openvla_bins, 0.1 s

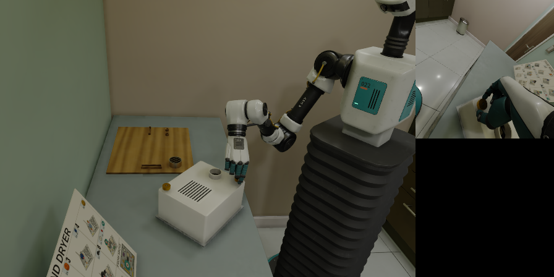R 105 129 1082, -8 87 48, 5 49 -87, 14, tips 15 27 123, 16 69 125, 7 43 73, -10 40 65, -22 39 59. Base. Camera 761, 8 -87 -48

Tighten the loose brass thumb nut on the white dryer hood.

128 128 128 130 105 115 51 127 124 129 127 132 129 128 128 129 128 128 128 128 128 128 128 128 128
